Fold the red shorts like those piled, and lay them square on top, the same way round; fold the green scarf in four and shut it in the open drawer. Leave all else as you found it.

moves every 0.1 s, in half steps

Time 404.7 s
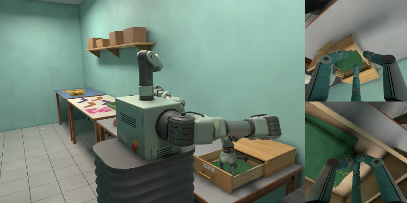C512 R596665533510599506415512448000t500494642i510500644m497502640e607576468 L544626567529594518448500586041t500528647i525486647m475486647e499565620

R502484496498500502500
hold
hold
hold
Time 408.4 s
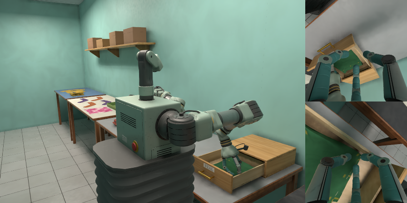C512 R603659529528590468421502439028t500478647i519512647m481511647e597566491 L544626568529594518448500586041t500528647i525486647m475486647e499565620

R500494498500500498500i502500500
hold
R498496498
hold
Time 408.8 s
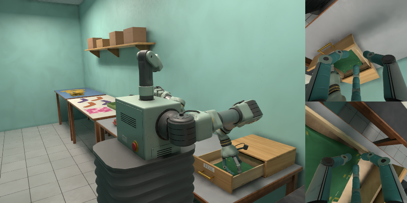C512 R603659529529590467421503439028t500479647i520512647m481510647e597566491 L544626567529594518448500586041t500528647i525486647m475486647e499565620

Ri500499500
Ri499499500
Ri498499500
hold
R500496498 Li499500500
R500488500502500502500 L502498498502506502500
R500478500504502504500 L506500498504514504500m502501500
R500464502510506505500 L514500497506526506500t500496499i495503498m506503498
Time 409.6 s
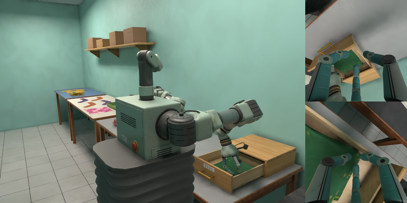C512 R603658530528590468421503439027t500479647i519511647m481510647e597565491 L544626568529594518450499587040t500528647i524486647m475486647e499565620

R500452502513508507500 L520502498509536509500t500498500i498501500m502501500
R500446504517510509500 L526502498509542511500t500495499i494504498m506503498
R502446502517510511500 L528504498511544511500t500499501i500500501m500500501
R504448502517512509500 L530506498509546511500t500497499i496502499m505503498
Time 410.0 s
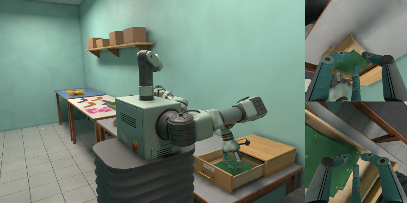C512 R603651531523594474418504443027t500479647i519511647m481510647e600560485 L548627568527595516469492595031t500524646i520488646m480489646e501564619

R506450498517514509500t500501500i499500500m501500500 L532506500509546511500t500501501i502499501m499499501
R510452497515518509500 L534506499509548511500t500500501i501500500
R512452495515520509500t500501499i499499499m502499499 L536506499507548512500t500501501m498499501
R515454493515520509500t500501500i499499500m501500500 L538506499507548512500t500497499i496503499m504502499
